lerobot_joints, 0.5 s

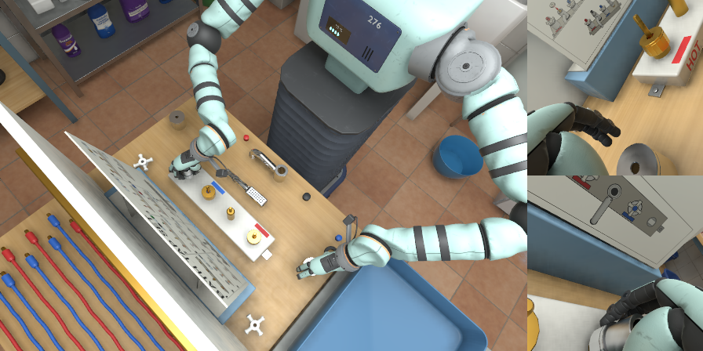R joints 50 25 -58 85 52 -112 132, 524 -110 55, 0 0 -100, 82 -58 0, 25, tips 10 21 104, 21 55 105, 5 62 105. L joints 51 78 -80 108 46 -32 60, 452 318 63, 0 0 -100, -93 36 0, 67, tips 13 1 105, 20 -79 106, 5 -79 106. Torso joints 299. Base. Camera 653 234 881, -32 -21 -92, -71 70 9
{"right_j1.pos": 49.6, "right_j2.pos": 25.2, "right_j3.pos": -57.9, "right_j4.pos": 85.2, "right_j5.pos": 51.6, "right_j6.pos": -112.5, "right_j7.pos": 132.3, "right_grip.pos": 31, "right_thumb_x.pos": 10.2, "right_thumb_y.pos": 20.7, "right_thumb_z.pos": 104.0, "right_index_x.pos": 21.4, "right_index_y.pos": 54.6, "right_index_z.pos": 104.9, "right_middle_x.pos": 4.7, "right_middle_y.pos": 61.5, "right_middle_z.pos": 105.2, "left_j1.pos": 50.7, "left_j2.pos": 78.0, "left_j3.pos": -80.5, "left_j4.pos": 108.0, "left_j5.pos": 45.9, "left_j6.pos": -31.7, "left_j7.pos": 60.5, "left_grip.pos": 83, "left_thumb_x.pos": 12.7, "left_thumb_y.pos": 0.7, "left_thumb_z.pos": 104.6, "left_index_x.pos": 20.1, "left_index_y.pos": -79.4, "left_index_z.pos": 105.7, "left_middle_x.pos": 5.2, "left_middle_y.pos": -78.9, "left_middle_z.pos": 105.5, "t1.pos": 298.5, "forward.pos": 0.0, "left.pos": 0.0, "turn_left.pos": 0.0}

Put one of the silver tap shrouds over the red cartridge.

{"right_j1.pos": 49.0, "right_j2.pos": 18.5, "right_j3.pos": -52.6, "right_j4.pos": 78.1, "right_j5.pos": 55.7, "right_j6.pos": -126.9, "right_j7.pos": 149.3, "right_grip.pos": 12, "right_thumb_x.pos": 18.3, "right_thumb_y.pos": 53.5, "right_thumb_z.pos": 89.9, "right_index_x.pos": 17.5, "right_index_y.pos": 40.8, "right_index_z.pos": 99.5, "right_middle_x.pos": 4.1, "right_middle_y.pos": 41.3, "right_middle_z.pos": 97.5, "left_j1.pos": 50.6, "left_j2.pos": 78.1, "left_j3.pos": -80.3, "left_j4.pos": 108.4, "left_j5.pos": 45.7, "left_j6.pos": -32.1, "left_j7.pos": 60.8, "left_grip.pos": 84, "left_thumb_x.pos": 12.9, "left_thumb_y.pos": 0.5, "left_thumb_z.pos": 104.6, "left_index_x.pos": 19.9, "left_index_y.pos": -79.5, "left_index_z.pos": 105.7, "left_middle_x.pos": 4.9, "left_middle_y.pos": -79.9, "left_middle_z.pos": 105.5, "t1.pos": 298.6, "forward.pos": -0.1, "left.pos": 0.0, "turn_left.pos": 0.0}
